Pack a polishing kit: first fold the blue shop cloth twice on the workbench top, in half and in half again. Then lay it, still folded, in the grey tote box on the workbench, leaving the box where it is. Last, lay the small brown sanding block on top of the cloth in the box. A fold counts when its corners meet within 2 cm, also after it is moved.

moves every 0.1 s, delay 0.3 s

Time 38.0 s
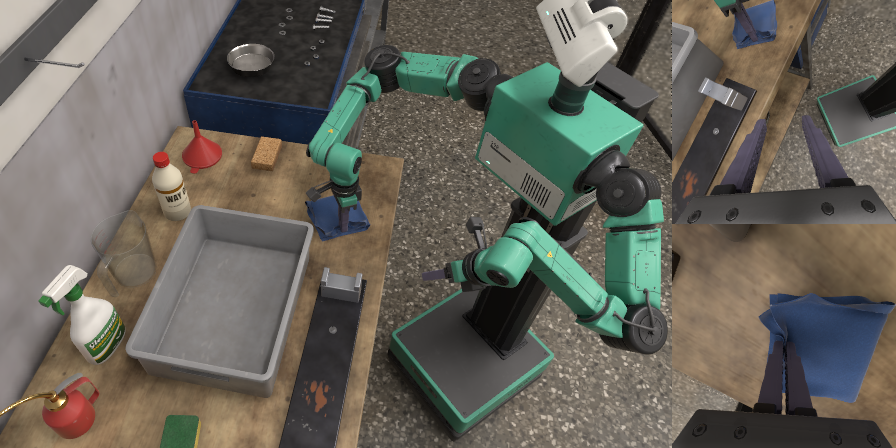C550 R510777476501600498467502595003e535700543 L557740416468583546593517533046e642724377

R495469518495500498500
R494471521494500498500
R493474524494500498500
R492478527494500498500
R492483526494500498500 L501499500
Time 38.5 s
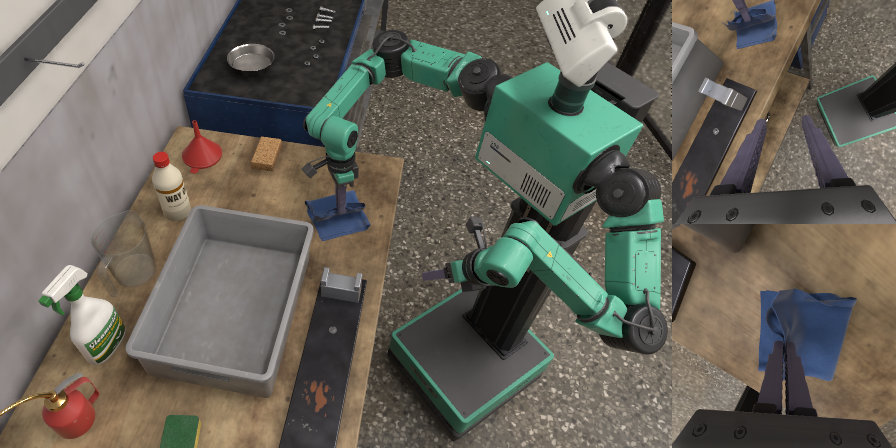C550 R508764483503600491467510594003e539695550 L557740416468583547593517533046e642724377

R494488521495500498500
R498495508498500499500
R504501492502500500500
R508507480505500502500
R510511474506500502500
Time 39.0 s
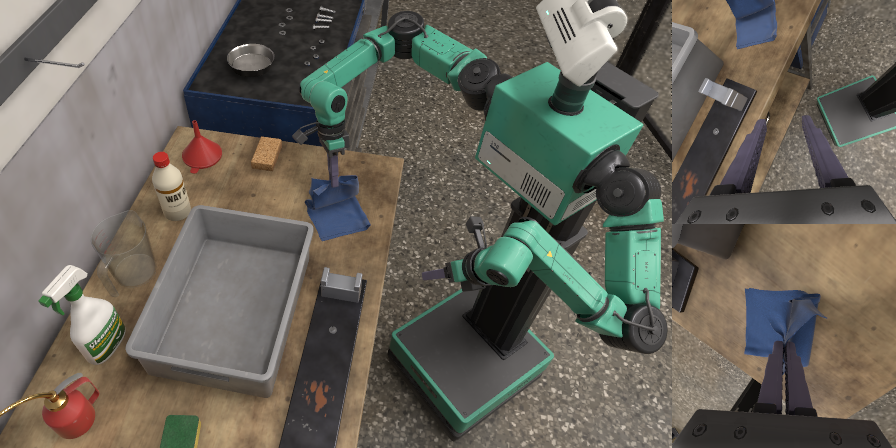C550 R503754495506598481468520593003e548687559 L557740416468583546593517533046e642724377

R510516474507500502500
R509520477507500503500
R507522482506500503500
R506522487506500502500
R504521491505500502500
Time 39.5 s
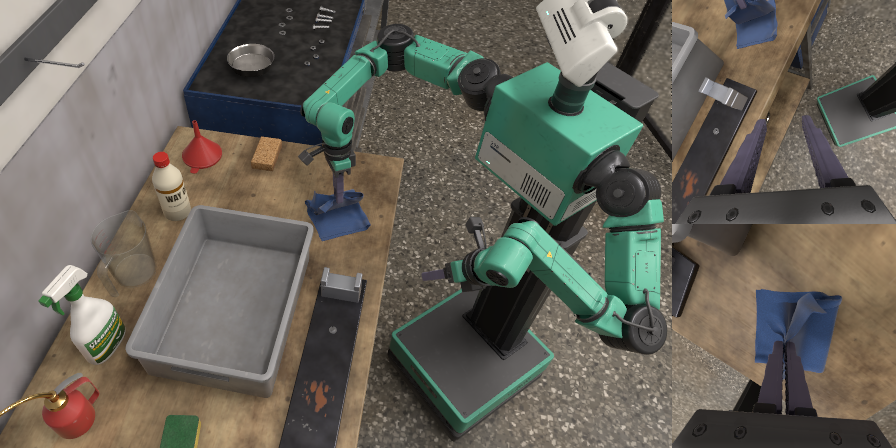C550 R507761485504600491468510594003e542692553 L557740416468583546593517533046e642724377

R503519494503500502500
R503517497502500501500
R502514499
R501510500
hold
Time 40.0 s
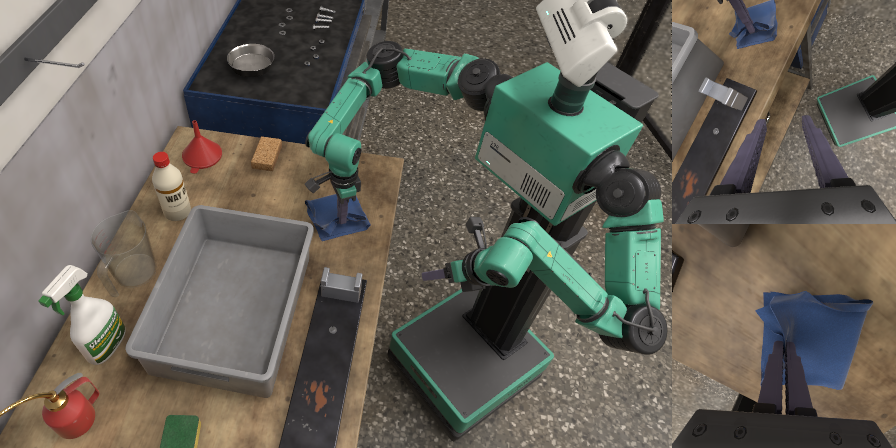C550 R509772479500600500467500595003e536699545 L557740416468583546593517533046e642724377

hold
hold
hold
hold
hold
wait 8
